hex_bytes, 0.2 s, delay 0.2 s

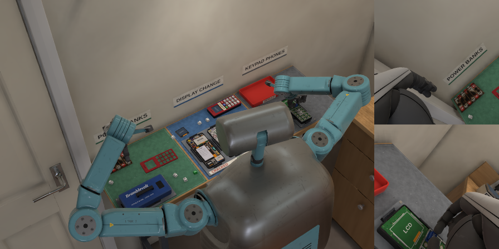R 407 1512 1452, 4 100 2, 84 -4 55, 2, tips 18 34 106, 19 57 108, 7 44 63. L -272 1227 1014, 0 100 0, 53 0 -85, 96, tips 15 12 123, 21 -106 124, 4 -106 125. Base. Camera 1551, -3 74 67, 100 4 0

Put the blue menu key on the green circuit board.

7E680681B7F781B820FFE800800800800800800800800800800800800800800800000800800800800800800800800800800800800
